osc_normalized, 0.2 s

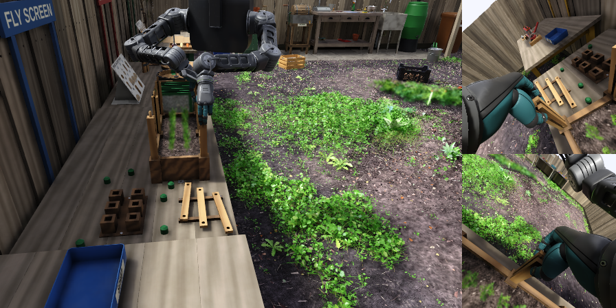R 485 27 990, 1 0 -100, -44 90 0, 22, tips 16 27 124, 23 64 125, 5 63 125, -10 43 55. L 723 113 990, 1 -1 -100, -94 -35 -1, 22, tips 16 -27 124, 23 -64 126, 6 -63 125, -10 -43 56. Base. Camera 1869 479 1481, -86 -19 -47, -22 98 2

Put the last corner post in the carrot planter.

[0.000, 0.001, -0.007, 0.000, 0.000, 0.000, 0.85, 0.000, 0.000, 0.000, 0.000, 0.000, 0.000, 0.000, 0.000, 0.000, 0.000, 0.000, 0.000, -0.003, -0.002, -0.004, 0.000, 0.000, 0.000, 0.86, 0.000, 0.000, 0.000, 0.000, 0.000, 0.000, 0.000, 0.000, 0.000, 0.000, 0.000, 0.000, 0.000, 0.000, 0.000]
